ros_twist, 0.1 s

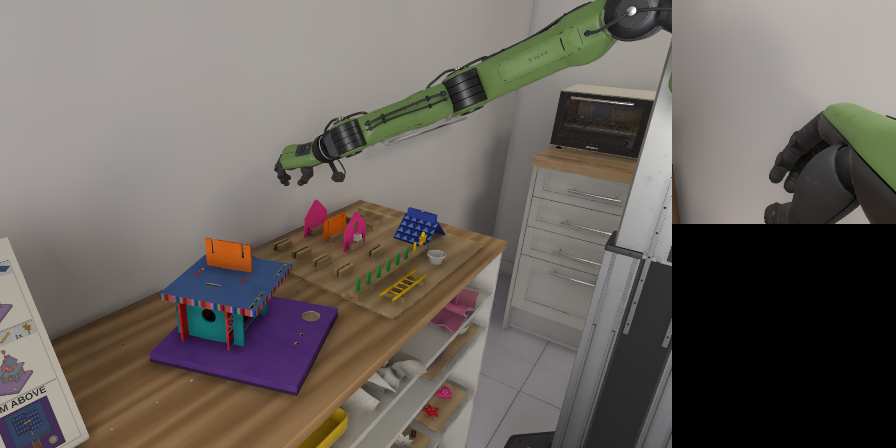R 293 -801 1057, -44 -48 -76, 56 -81 18, 18, tips 15 30 125, 24 63 125, 6 63 126, -10 40 66. Base. Camera 1165 -22 1439, -74 -55 -39, -60 80 3

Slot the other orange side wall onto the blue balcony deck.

twist: {linear: {x: -0.089, y: 0.056, z: -0.096}, angular: {x: 0.19, y: -0.02, z: -0.65}}
gripper: {position: 0.018}
thumb: {thumb_x: 0.000, thumb_y: 0.000, thumb_z: 0.000}
index: {index_x: 0.000, index_y: 0.000, index_z: 0.000}
middle: {middle_x: 0.000, middle_y: 0.000, middle_z: 0.000}
ring: {ring_x: 0.000, ring_y: 0.000, ring_z: 0.000}
cmd_vel: {linear: {x: 0.000, y: 0.000}, angular: {z: 0.00}}
